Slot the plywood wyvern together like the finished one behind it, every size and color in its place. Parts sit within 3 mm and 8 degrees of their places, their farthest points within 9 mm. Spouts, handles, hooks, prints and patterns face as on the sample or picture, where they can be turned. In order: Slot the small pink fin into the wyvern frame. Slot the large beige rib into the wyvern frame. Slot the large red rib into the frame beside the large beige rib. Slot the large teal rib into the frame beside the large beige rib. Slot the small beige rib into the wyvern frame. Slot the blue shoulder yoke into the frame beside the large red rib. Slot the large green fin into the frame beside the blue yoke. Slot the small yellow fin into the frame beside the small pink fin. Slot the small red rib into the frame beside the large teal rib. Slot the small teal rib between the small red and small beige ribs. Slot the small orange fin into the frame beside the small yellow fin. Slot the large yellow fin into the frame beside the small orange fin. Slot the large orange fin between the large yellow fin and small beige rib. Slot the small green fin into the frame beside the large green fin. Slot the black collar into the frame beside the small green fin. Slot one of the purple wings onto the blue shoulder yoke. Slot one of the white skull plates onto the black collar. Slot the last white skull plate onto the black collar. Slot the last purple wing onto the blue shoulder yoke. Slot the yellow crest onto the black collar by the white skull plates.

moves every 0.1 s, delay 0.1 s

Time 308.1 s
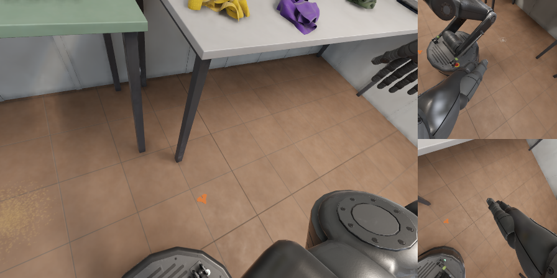C556 R600544319471589466561545566030t556604574i527643597m505653602r483645597l460623585e625508246 L396588121482577439410462478030t555396574i527357597m505346602r482356597l460377585e436500122 E460541

R500519499e489526497 L500520500e505520513
R501517499e489527497 L500518500e506519513
R501515499501500500500e489528498 L500515500e509519513
R501510499e492524500 L500510500e509515511
R501506499e497517501 L501506499501500501500e506509506
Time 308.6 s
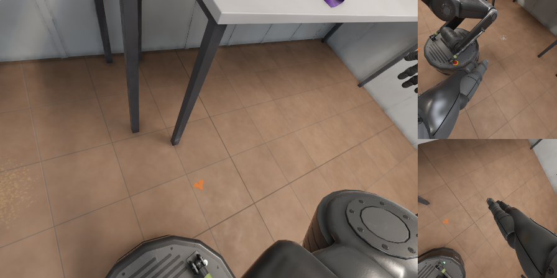C559 R609533306470590467562544564030t556604574i527643597m505653602r483645597l460623585e626502232 L400578115481577439410462481030t555396574i527357597m505346602r482356597l460377585e444490121 E460541

R502501499500500501500 Le504504501
hold
R500501499500500500500
R499501500
hold
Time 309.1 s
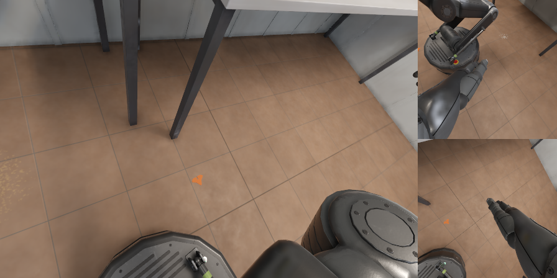C559 R611531303469589468562545564030t556604574i527643597m505653602r483645597l460623585e627501230 L400576113480577440410461481030t555396574i527357597m505346602r482356597l460377585e446488120 E460541

hold
Rt502499501i500499501
Rt517484510i499492509m500494506r500493507l500499501
Rt522456528i498480519m501481515r502458523l502481514
Rt504427543i498471522m501464520r505412509l510444517
Rt463409543i498471518m502462517r507405467l517421489
